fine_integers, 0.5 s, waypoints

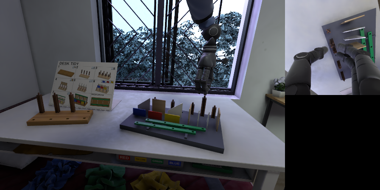R 928 -660 164, -6 -1 -100, -92 39 5, 27, tips 0 -25 177, 15 24 178, -15 24 178. Base. Camera 147 -626 367, 89 34 -31, 36 -93 1
92816,-66002,16377,17081,-25689,-330,2675,0,-2550,17696,1517,2387,17819,-1517,2364,17790,0,0,0

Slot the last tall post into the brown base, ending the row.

92668,-65954,11154,16903,-25893,-441,2714,0,-2520,17687,1517,2441,17812,-1517,2338,17816,-1,0,3
